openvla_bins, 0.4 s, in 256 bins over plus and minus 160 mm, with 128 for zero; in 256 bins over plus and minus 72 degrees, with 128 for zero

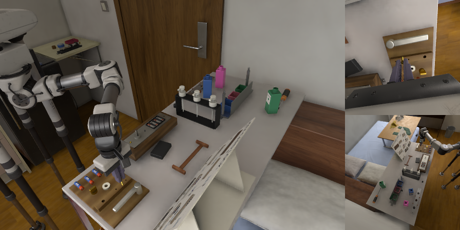R -176 208 756, 8 81 59, -57 52 -64, 7. Base. Camera 679, -7 -81 -59

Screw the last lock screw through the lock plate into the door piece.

145 75 156 124 84 95 0 128 128 128
